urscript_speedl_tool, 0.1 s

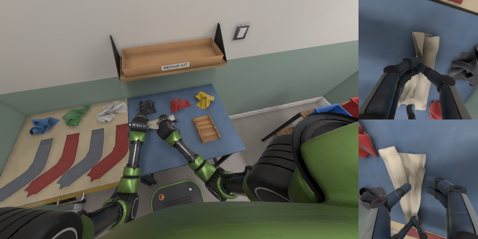R -97 777 426, -7 95 29, 21 30 -93, 29, tips 0 -23 145, 12 23 147, -12 23 147. L -232 776 424, -5 98 20, -28 -20 94, 0, tips 0 6 146, 12 -5 148, -12 -4 148. Base. Camera 1604, 0 85 53, 100 0 0

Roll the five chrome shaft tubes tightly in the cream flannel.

speedl(in_tool([0.081, -0.002, 0.004, -0.50, 0.00, -0.02]), a=5) # right
rq_move(204) # right
set_thumb([0.000, 0.021, -0.006]) # right
set_index([0.000, -0.014, -0.006]) # right
set_middle([0.000, -0.014, -0.006]) # right
speedl(in_tool([0.000, 0.000, 0.000, 0.00, 0.00, 0.00]), a=5) # left
rq_move(255) # left
set_thumb([0.000, 0.000, 0.000]) # left
set_index([0.000, 0.000, 0.000]) # left
set_middle([0.000, 0.000, 0.000]) # left
set_base([0.000, 0.000, 0.00])
